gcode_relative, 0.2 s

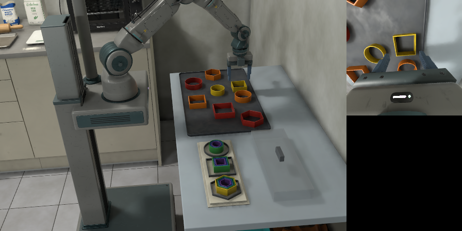R 600 195 75, -1 -1 -100, 100 0 -1, 80. Base. Camera 254 -1524 949, 1 85 -52, 100 -5 -6

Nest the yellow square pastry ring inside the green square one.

G91 G1 X2.5 Y9.8 Z-7.7
